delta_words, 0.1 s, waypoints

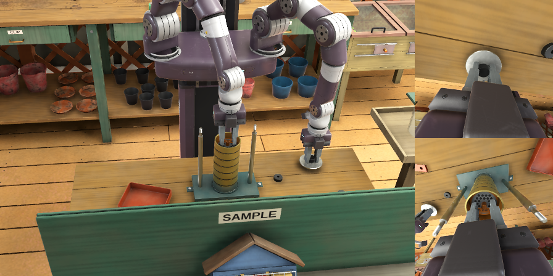R 83 955 1213, 0 100 -1, -99 0 -12, 29. L 399 1134 1336, 0 100 -1, -99 0 -12, 25. Base. Camera 1168, 1 62 79, 100 -2 0

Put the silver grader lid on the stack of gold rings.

R left 3 up 14 away 4 tipaway 0 L left 3 up 18 tipaway 0 close 9 B500500500
